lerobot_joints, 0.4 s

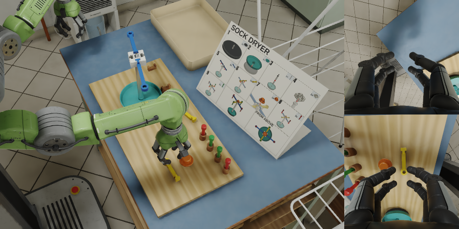R joints 12 -20 72 44 140 118 -52, 475 -278 99, 0 0 -100, -100 0 0, 23, tips 18 -19 146, 18 19 147, -18 19 147, -18 -19 147. L joints 30 -25 60 78 120 148 -125, 383 374 152, 0 0 -100, 82 -58 0, 31, tips 19 24 147, 18 -24 147, -18 -24 147, -18 24 147. Torso joints 845. Base. Camera 190 -810 1108, 29 53 -80, 88 -47 0
{"right_j1.pos": 11.7, "right_j2.pos": -20.3, "right_j3.pos": 71.7, "right_j4.pos": 44.3, "right_j5.pos": 140.4, "right_j6.pos": 118.1, "right_j7.pos": -51.5, "right_grip.pos": 18, "right_thumb_x.pos": 18.3, "right_thumb_y.pos": -19.4, "right_thumb_z.pos": 146.1, "right_index_x.pos": 18.4, "right_index_y.pos": 19.2, "right_index_z.pos": 146.7, "right_middle_x.pos": -18.4, "right_middle_y.pos": 19.4, "right_middle_z.pos": 146.6, "right_ring_x.pos": -18.4, "right_ring_y.pos": -19.2, "right_ring_z.pos": 146.5, "left_j1.pos": 30.3, "left_j2.pos": -25.1, "left_j3.pos": 59.9, "left_j4.pos": 77.6, "left_j5.pos": 120.1, "left_j6.pos": 147.7, "left_j7.pos": -125.4, "left_grip.pos": 25, "left_thumb_x.pos": 18.5, "left_thumb_y.pos": 23.7, "left_thumb_z.pos": 146.6, "left_index_x.pos": 18.4, "left_index_y.pos": -23.8, "left_index_z.pos": 146.5, "left_middle_x.pos": -18.4, "left_middle_y.pos": -24.3, "left_middle_z.pos": 146.8, "left_ring_x.pos": -18.4, "left_ring_y.pos": 23.6, "left_ring_z.pos": 146.6, "t1.pos": 845.2, "forward.pos": 0.0, "left.pos": 0.0, "turn_left.pos": 0.0}

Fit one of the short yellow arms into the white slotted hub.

{"right_j1.pos": 14.3, "right_j2.pos": -19.1, "right_j3.pos": 65.7, "right_j4.pos": 44.4, "right_j5.pos": 144.1, "right_j6.pos": 110.7, "right_j7.pos": -51.1, "right_grip.pos": 18, "right_thumb_x.pos": 18.3, "right_thumb_y.pos": -19.5, "right_thumb_z.pos": 146.1, "right_index_x.pos": 18.4, "right_index_y.pos": 19.2, "right_index_z.pos": 146.7, "right_middle_x.pos": -18.4, "right_middle_y.pos": 18.8, "right_middle_z.pos": 146.5, "right_ring_x.pos": -18.4, "right_ring_y.pos": -18.9, "right_ring_z.pos": 146.5, "left_j1.pos": 30.3, "left_j2.pos": -25.1, "left_j3.pos": 59.9, "left_j4.pos": 77.6, "left_j5.pos": 120.1, "left_j6.pos": 147.6, "left_j7.pos": -125.4, "left_grip.pos": 25, "left_thumb_x.pos": 18.5, "left_thumb_y.pos": 23.0, "left_thumb_z.pos": 146.6, "left_index_x.pos": 18.4, "left_index_y.pos": -23.3, "left_index_z.pos": 146.5, "left_middle_x.pos": -18.4, "left_middle_y.pos": -24.8, "left_middle_z.pos": 147.6, "left_ring_x.pos": -18.4, "left_ring_y.pos": 24.0, "left_ring_z.pos": 147.4, "t1.pos": 845.2, "forward.pos": 0.0, "left.pos": 0.0, "turn_left.pos": 0.0}
